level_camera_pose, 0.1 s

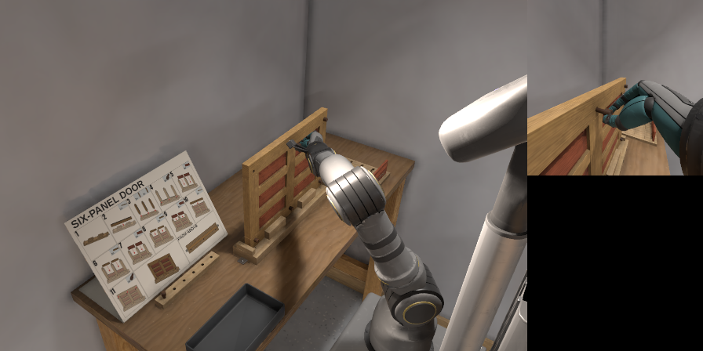R 105 678 1149, -48 62 62, 55 -34 76, 1, tips 14 29 105, 14 49 105, 6 37 53. Base. Camera 979, 0 56 83, 100 0 0
R526669537452562562555466576001t500500500i500500500m500500500 B500500500

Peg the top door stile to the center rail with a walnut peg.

R526669537452562562555466576000t501512496i502488495
